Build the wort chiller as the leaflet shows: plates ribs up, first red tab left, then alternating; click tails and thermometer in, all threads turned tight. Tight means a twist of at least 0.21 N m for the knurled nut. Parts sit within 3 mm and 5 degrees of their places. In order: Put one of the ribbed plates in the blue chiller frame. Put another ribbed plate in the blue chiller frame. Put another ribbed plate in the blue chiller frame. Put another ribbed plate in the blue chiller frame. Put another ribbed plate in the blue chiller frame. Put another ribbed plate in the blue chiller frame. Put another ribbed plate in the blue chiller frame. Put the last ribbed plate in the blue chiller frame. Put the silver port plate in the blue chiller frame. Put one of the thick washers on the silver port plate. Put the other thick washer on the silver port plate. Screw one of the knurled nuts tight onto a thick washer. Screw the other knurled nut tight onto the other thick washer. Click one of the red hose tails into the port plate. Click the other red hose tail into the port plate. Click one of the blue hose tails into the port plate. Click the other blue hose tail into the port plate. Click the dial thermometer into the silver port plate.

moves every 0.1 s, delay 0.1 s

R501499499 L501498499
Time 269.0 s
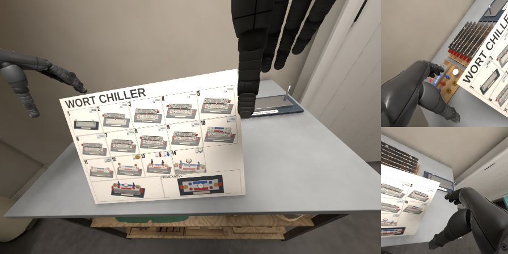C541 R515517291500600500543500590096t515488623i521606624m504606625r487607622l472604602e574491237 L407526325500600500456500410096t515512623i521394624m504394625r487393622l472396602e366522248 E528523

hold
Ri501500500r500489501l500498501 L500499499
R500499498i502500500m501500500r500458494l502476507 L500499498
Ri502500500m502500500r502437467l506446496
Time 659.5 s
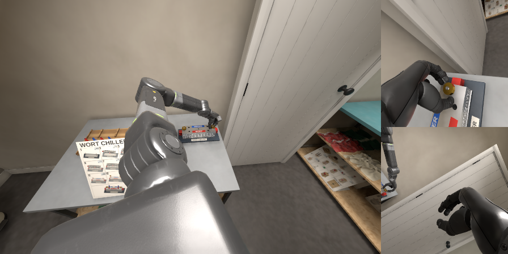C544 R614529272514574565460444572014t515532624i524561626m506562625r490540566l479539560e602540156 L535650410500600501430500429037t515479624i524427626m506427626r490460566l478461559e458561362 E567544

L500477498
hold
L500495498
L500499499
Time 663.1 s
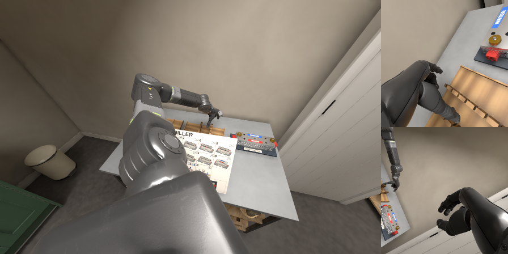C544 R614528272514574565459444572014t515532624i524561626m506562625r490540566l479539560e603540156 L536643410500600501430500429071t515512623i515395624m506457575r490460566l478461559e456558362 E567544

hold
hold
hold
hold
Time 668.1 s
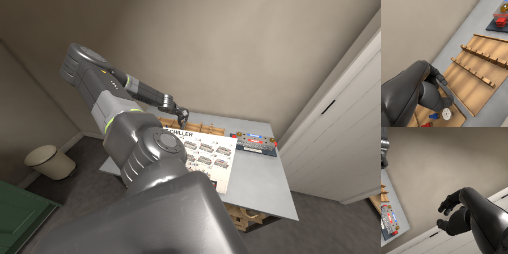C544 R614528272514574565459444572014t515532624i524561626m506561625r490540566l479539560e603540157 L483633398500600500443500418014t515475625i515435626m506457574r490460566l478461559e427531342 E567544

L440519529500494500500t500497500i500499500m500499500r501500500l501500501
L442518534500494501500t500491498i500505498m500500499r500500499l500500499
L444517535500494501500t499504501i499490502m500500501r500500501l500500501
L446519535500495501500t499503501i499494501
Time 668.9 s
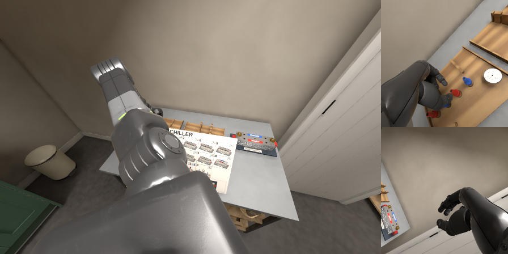C544 R614528272514574565459444572014t515532624i524561626m506562625r490540566l479539560e603540156 L442650420501600499455500411010t515471624i515436625m506456574r490460566l479461560e437541352 E567544

hold
hold
hold
hold
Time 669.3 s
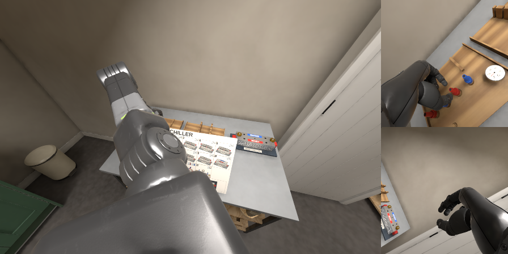C544 R614528272514574565459444572014t515532624i524561626m506561625r490540566l479539560e602540156 L441653421500600500455500411010t515471625i515436625m506456574r490460566l479461560e439545353 E567544

hold
hold
L503499500
hold
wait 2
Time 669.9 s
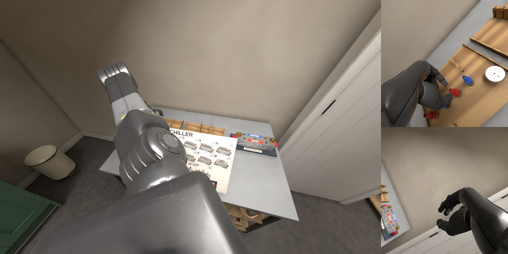C544 R614528272514574565459444572014t515532624i524561626m506562625r490540566l479539560e603540156 L442653421500600500455500411010t515471625i515436625m506456574r490460566l479461560e439545353 E567544

L501509499
L502519500
L503521500
L501515500
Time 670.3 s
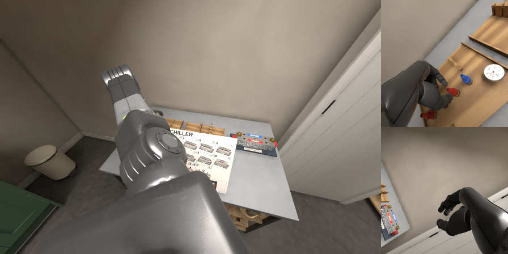C544 R614528272514574565459444572014t515532624i524561626m506561625r490540566l479539560e603540157 L442657421501600500455500411010t515471625i515436625m506456574r490460566l479461560e441548355 E567544

L500507499501499501500
hold
hold
hold
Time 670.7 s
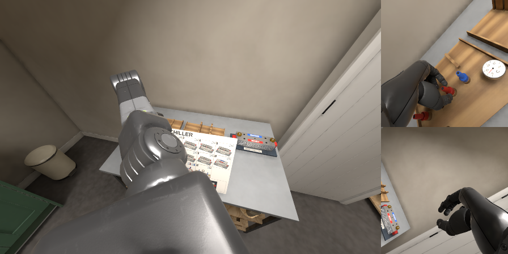C544 R614528272514574565459444572014t515532624i524561626m506562625r490540566l479539560e602540156 L442661421500600500455500411010t515471625i515436625m506456574r490460566l479461560e443551356 E567544

hold
Lt500494500i500503501
hold
Lt500494500i500505500
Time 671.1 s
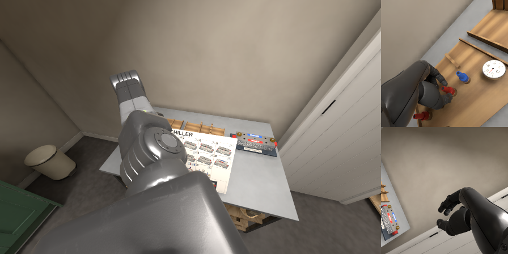C544 R614528272514574565459444572014t515532624i524561626m506561625r490540566l479539560e602540156 L442661421500600500455500410007t515469625i515437626m506456574r490460566l479461560e444551356 E567544

Lt500495500i501507500
Lt500495500i501507500
Lt500497499i501504499
Lt501490496i502509496m500500498r500500498l500500498
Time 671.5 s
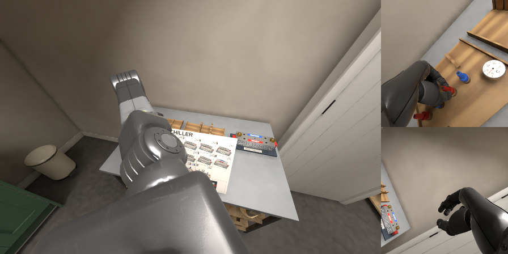C544 R614528272514574565459444572014t515532624i524561626m506562625r490540566l479539560e602540156 L442661421500600500455500411001t515465625i516441627m506456574r490460566l479461560e443551356 E567544

Lt502483493i503515493m500500497r500500497l501500497
L501498500t502482493i503517493m500500497r500500497
L501496500m500500497r500500497l501499497
Re500499501 L500492499t502484494m500500497r500500497e501495500
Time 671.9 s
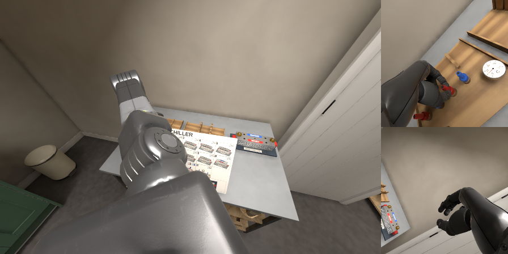C544 R614528272514574565459444572014t515532624i524561626m506561625r490540566l479539560e603540156 L442661421500600500455500411000t515463624i517442626m506456571r490460563l479461557e444551356 E567544

L500489499m500500497r500500497l500500498
L500484499m500500497r500500497l500500498
L502477499
L506468497t503484494m500500497r500499497l500499498
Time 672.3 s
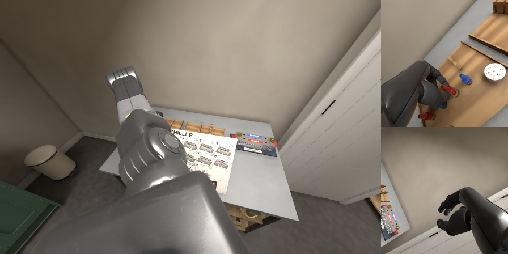C544 R614529272514574565459444572014t515532624i524561626m506561625r490540566l479539560e602540156 L442657421500600500455500410000t515463624i518442626m506456567r490460559l479460554e442548356 E567544

L515460495
L533464491m500500497l500499498
L553478487
L567492483m500499498r499499499l500499499
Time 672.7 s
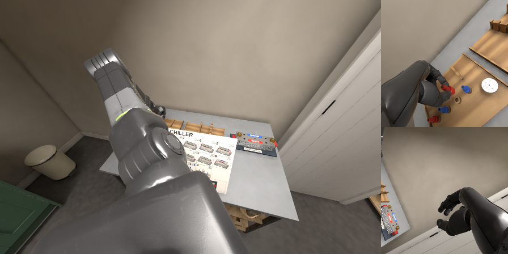C544 R614528272514574565459444572014t515532624i524561626m506562625r490540566l479539560e603540156 L451643419500600501456501410000t515463624i518442626m506456564r490459557l478459552e437536350 E567544

L571496482
L570496482e493513498
L570496481t504484494r500498499e500518504
L570497481
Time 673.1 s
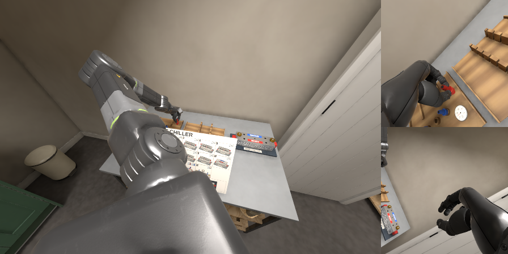C544 R614528272514574565459444572014t515532624i524561626m506562625r490540566l479539560e603540156 L478642412500600501455500410000t515463624i518442626m506455563r490458556l478458551e433537348 E567544

L570496482
L569496482
L570496482
L569496482
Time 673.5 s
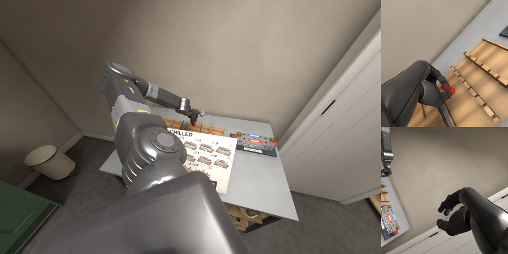C544 R614528272514574565459444572014t515532624i524561626m506562625r490540566l479539560e602540157 L506640405500600501455500410000t517463624i518442626m506455563r490457556l478458551e438544353 E567544

L570496482
L569496482
L569496481
L569496481
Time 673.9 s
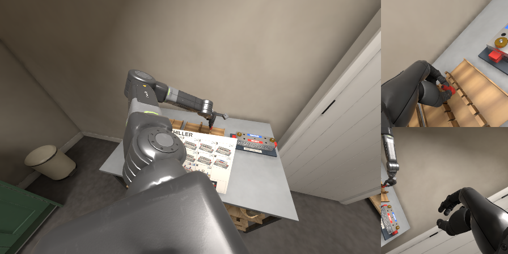C544 R614529272514574565460444572014t515532624i524561626m506562625r490540566l479539560e602540156 L534639398500600500455500410000t517463624i518442626m506455563r490457556l478458551e452554360 E567544

L569496481
L568496482e557518507
L569496482e561515503
L567497483e560516498
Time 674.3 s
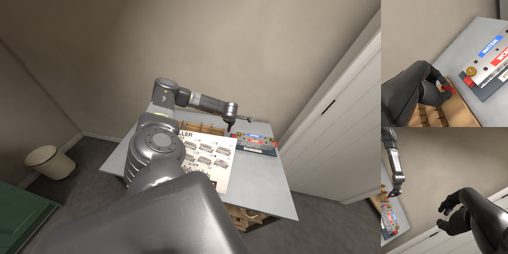C544 R614528272514574565460444572014t515532624i524561626m506562625r490540566l479539560e602540156 L562638391500600500455500410000t517463624i518442626m506455563r490457556l478458551e472563365 E567544

L561502483e557517493
L547509486e546515491
L525517492e528511493
L508518497e512510495
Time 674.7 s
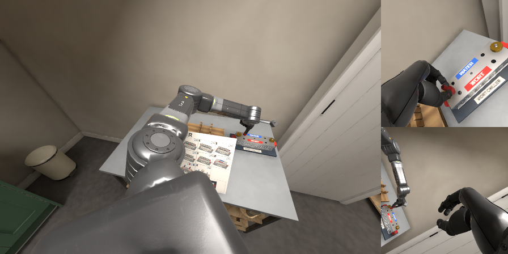C544 R614529272514574565460444572014t515532624i524561626m506562625r490540566l479539560e601540157 L584641386499600500455500410000t517463624i518442626m506455563r490457556l478458551e495569363 E567544

Le503506498
L499500499
hold
hold
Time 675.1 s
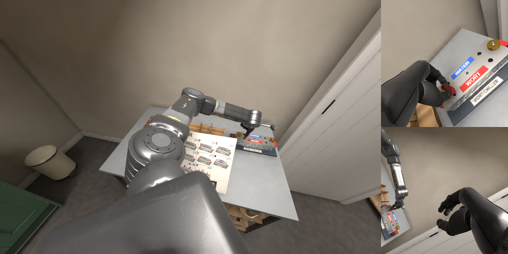C544 R613528272514574565460444572014t515532624i524561626m506562625r490540566l479539560e602540156 L585645386500600500455500410000t517463624i518442626m506455563r490457556l478458551e498571362 E567544

L500499499
hold
L499499499
L498498499
hold
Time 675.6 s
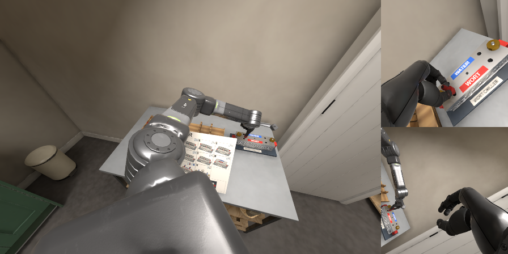C544 R614528272514574565460444572014t515532624i524561626m506561625r490540566l479539560e602540157 L585645386500600500455500410000t517463624i518442626m506455563r490457556l478458551e498571362 E567544

Lt504484495i501518493
hold
hold
hold
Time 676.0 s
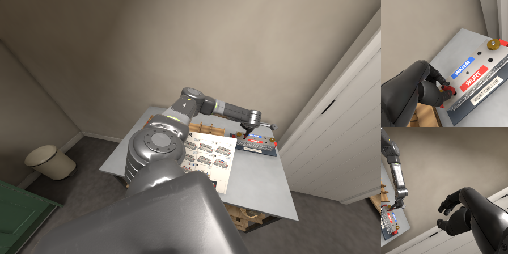C544 R613528272514574565460444572014t515532624i524561626m506561625r490540566l479539560e602540157 L585645386500600500455500410000t518464624i516442625m506455563r490457556l478458551e498571362 E567544

L498501498502500500500t500484494i503516494
L497503497504500500500
L497504497
L499504498
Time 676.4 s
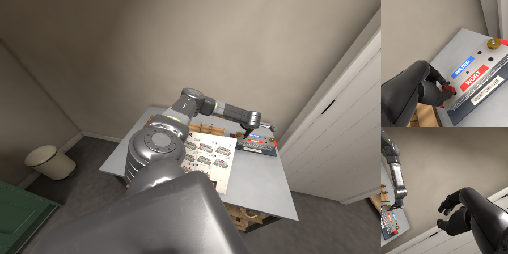C544 R614528272514574565460444572014t515532624i524561626m506561625r490540566l479539560e602540157 L584645386500600503455502411000t519463624i516442626m506455563r490457556l478458551e497572362 E567544

L499503499
L499502499t499484494i503517493
L499501499
hold
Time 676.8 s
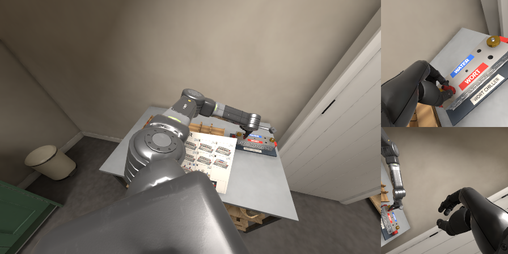C544 R614528272514574565460444572014t515532624i524561626m506561625r490540566l479539560e602540157 L584647385500600504455503411000t519463624i517442626m506455563r490457556l478458551e498572361 E567544

L500501499
hold
hold
L499502499
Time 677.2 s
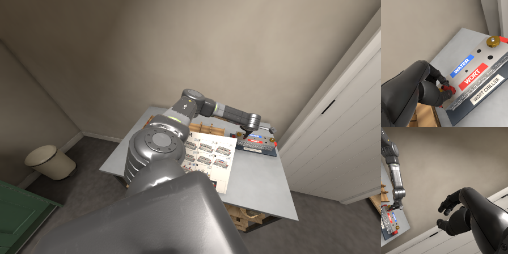C544 R614528272514574565460444572014t515532624i524561626m506561625r490540566l479539560e602540157 L584647385500600504455503411000t518463624i518442626m506455563r490457556l478458551e498573361 E567544

hold
L499501499
hold
hold
L498498500500500501500
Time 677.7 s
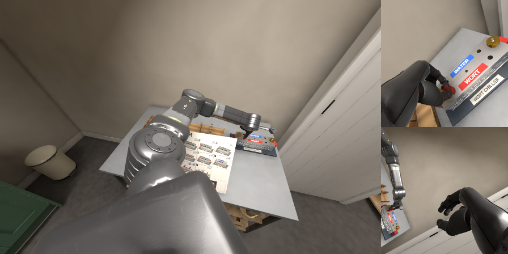C544 R614529272514574565460444572014t515532624i524561626m506562625r490540566l479539560e602540157 L584647385500600504456503411000t518463624i518442626m506455563r490457556l478458551e498573361 E567544

L497497499500501503500
hold
hold
hold
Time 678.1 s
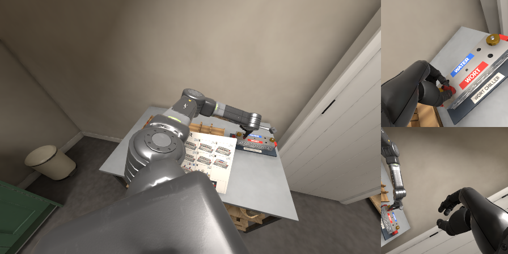C544 R614529272514574565460444572014t515532624i524561626m506562625r490540566l479539560e602540157 L583647385497600504455502411000t517463624i518442626m506455563r490457556l478458551e498572361 E567544

hold
L499498500
L499497500
hold
hold
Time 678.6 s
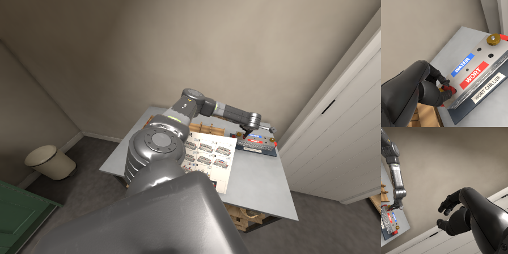C544 R614528272514574565460444572014t515532624i524561626m506561625r490540566l479539560e602540157 L583646386497600504455502411000t517463624i518442626m506455563r490457556l478458551e498572361 E567544

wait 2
L499500499
L499501499
L499502499
L500502499
